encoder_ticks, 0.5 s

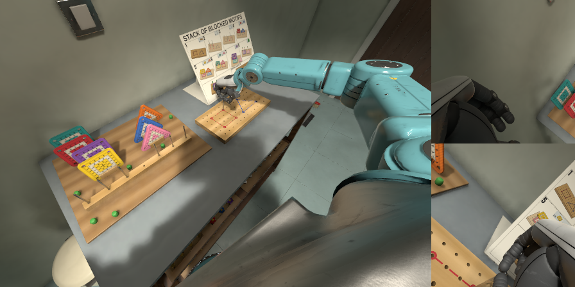R joints 76 63 -79 86 62 -38 21, 616 -388 78, 12 -3 -99, 98 19 11, 0, tips 17 35 106, 19 55 108, 6 44 67. L joints 88 40 -29 98 55 -115 30, 549 301 382, 0 0 -100, -100 0 0, 23, tips 15 -28 124, 24 -65 125, 6 -65 125. Torso joints 258. Base. Head -33 52. Camera 151 -41 525, 51 -34 -79, -55 -83 0
2917,2766,1147,3030,2758,1615,2288,0,17,35,106,19,55,108,6,44,67,3050,2509,1722,3169,2679,736,2393,23,15,-28,124,24,-65,125,6,-65,125,258,0,0,2048,1668,2643

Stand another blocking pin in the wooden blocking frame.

2917,2766,1147,3030,2758,1615,2288,10,17,30,107,18,64,108,6,45,71,3050,2509,1722,3168,2679,736,2393,23,15,-27,124,24,-65,125,6,-65,125,258,0,0,2048,1668,2643
